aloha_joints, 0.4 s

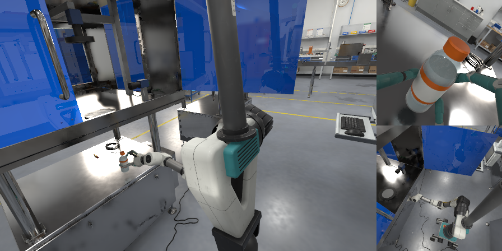R joints 35 3 2 65 -153 24 -118, 896 -148 100, 93 12 -34, 13 -99 1, 53, tips 0 -43 199, 22 14 197, -26 15 198. Torso joints 237. Base. Camera -147 355 771, 62 -69 -38, -76 -64 -7
[0.610, 0.049, 0.037, 1.131, -2.672, 0.411, -2.053, 0.30, 0.000, -0.043, 0.199, 0.022, 0.014, 0.197, -0.026, 0.015, 0.198, 0.237, 0.000, 0.000, 0.000]

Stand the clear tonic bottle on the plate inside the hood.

[0.569, 0.078, 0.023, 1.225, -2.631, 0.471, -2.056, 0.22, 0.000, -0.011, 0.192, 0.019, -0.007, 0.193, -0.016, -0.009, 0.192, 0.237, 0.000, 0.000, 0.000]
